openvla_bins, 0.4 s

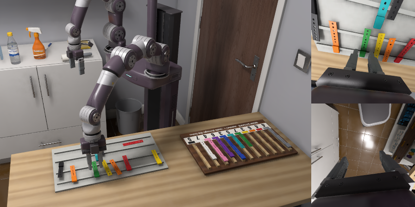R -439 -194 1743, -4 85 53, 65 42 -63, 94. L -246 251 1271, 1 92 38, 95 -13 29, 32. Base. Camera 950, 3 -85 -53

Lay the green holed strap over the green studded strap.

128 128 128 128 128 128 255 131 140 125 126 130 128 87 128 128 128
